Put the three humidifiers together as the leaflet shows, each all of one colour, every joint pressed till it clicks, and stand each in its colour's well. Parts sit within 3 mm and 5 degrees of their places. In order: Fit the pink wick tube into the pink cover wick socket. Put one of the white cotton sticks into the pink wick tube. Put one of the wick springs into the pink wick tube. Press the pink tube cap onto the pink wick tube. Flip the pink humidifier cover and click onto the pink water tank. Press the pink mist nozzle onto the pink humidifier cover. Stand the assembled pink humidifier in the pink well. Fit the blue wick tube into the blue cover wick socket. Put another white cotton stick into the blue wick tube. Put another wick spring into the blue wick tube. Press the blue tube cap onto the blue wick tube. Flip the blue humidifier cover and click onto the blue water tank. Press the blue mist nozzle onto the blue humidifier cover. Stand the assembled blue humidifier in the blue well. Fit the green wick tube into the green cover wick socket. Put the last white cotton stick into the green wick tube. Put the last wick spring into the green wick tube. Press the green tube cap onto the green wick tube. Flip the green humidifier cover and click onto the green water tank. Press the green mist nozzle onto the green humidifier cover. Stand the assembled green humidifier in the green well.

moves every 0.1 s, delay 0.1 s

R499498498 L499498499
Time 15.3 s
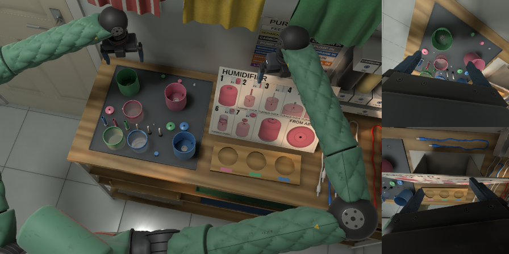C567 R569762400500600500600500507110e597727277 L436773427500600500600500507110e322736373

B495500500
B483500500
L499498496 B472500500
B470500500
B478499501
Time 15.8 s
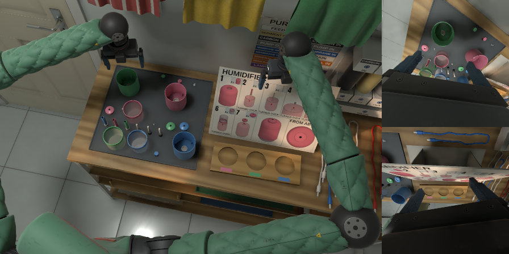C567 R570762392500600500600500507110e598727270 L437774419500600500600500507110e323736367

B489498500
B494492500
B492484500
B487475500
B483467500
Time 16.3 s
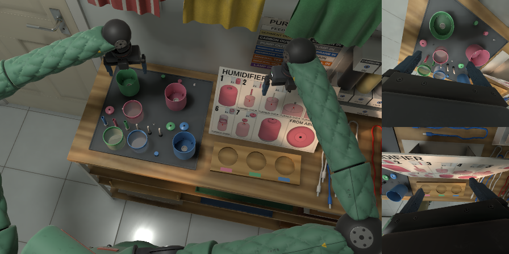C567 R574763388500600499600500507110e601726265 L441775415500600499600500507110e327737361

B480460500
B477456501
B476454501
B475452501
B476453500
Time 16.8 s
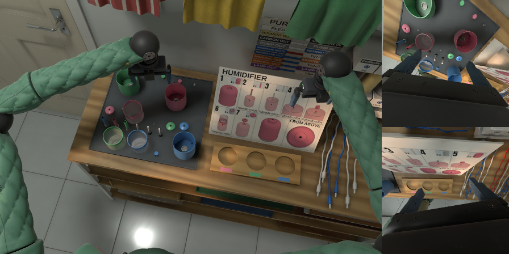C567 R597762377500600500600500507110e623727256 L464774403499600500600500507110e348736351

B476455500
B479461500
B482466500
R497498500 B487474500
B491482500
